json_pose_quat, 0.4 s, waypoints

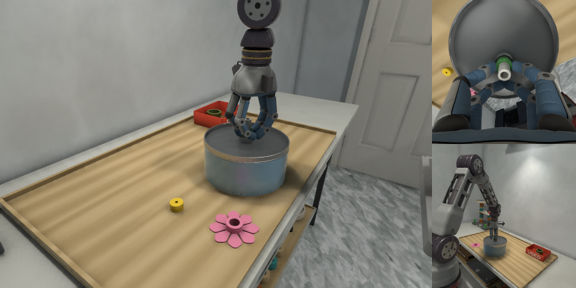R 743 150 131, 0 -1 -100, -51 -86 1, 22, tips 19 -18 146, 18 20 146, -18 6 142, -18 -6 142. Base. Camera 509 640 362, 50 -75 -44, -83 -56 1
{"arm": {"position": [0.743, 0.150, 0.131], "rotation": [0.004, 0.964, -0.265, -0.001], "gripper": 0.022, "thumb": [0.019, -0.018, 0.146], "index": [0.018, 0.020, 0.146], "middle": [-0.018, 0.006, 0.142], "ring": [-0.018, -0.006, 0.142]}, "base": [0.000, 0.000, 0.000]}

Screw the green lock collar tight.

{"arm": {"position": [0.750, 0.155, 0.131], "rotation": [0.003, 0.895, -0.446, -0.001], "gripper": 0.021, "thumb": [0.018, -0.019, 0.146], "index": [0.018, 0.020, 0.147], "middle": [-0.018, 0.007, 0.142], "ring": [-0.018, -0.007, 0.142]}}
